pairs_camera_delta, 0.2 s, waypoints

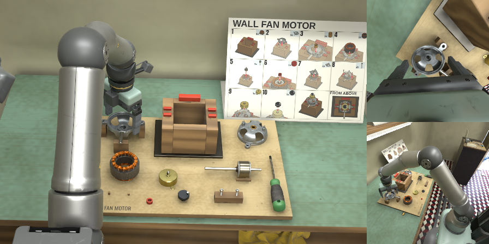R -170 -6 1703, -5 76 65, 71 48 -51, 104. Base. Camera 1191, 4 -75 -65

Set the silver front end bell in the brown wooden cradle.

position x=+0 y=+0 z=+0 grip=-28 | base forward=+0 left=+0 turn_left=+0.0
